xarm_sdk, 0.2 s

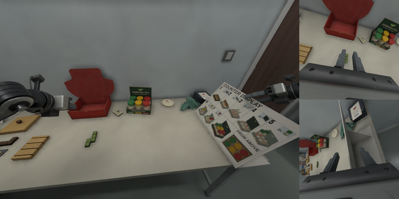R 496 -608 1059, 62 38 -68, -2 -86 -50, 64. L 522 301 1076, 70 1 -71, 1 -100 0, 22. Base. Camera 128 -11 1358, 82 -11 -56, -13 -99 0
right.set_servo_cartesian([496.0, -607.7, 1059.1, -143.5, -32.1, -22.8])
right.set_gripper_position(494)
left.set_servo_cartesian([522.0, 301.0, 1075.7, -179.8, -44.7, 0.2])
left.set_gripper_position(170)
base.move(0.0, 0.0, 0.0)

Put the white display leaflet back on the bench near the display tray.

right.set_servo_cartesian([498.9, -603.3, 1051.1, -143.5, -32.2, -22.8])
left.set_servo_cartesian([522.0, 301.1, 1075.7, -179.8, -44.7, 0.2])
base.move(-0.1, 0.0, 0.0)
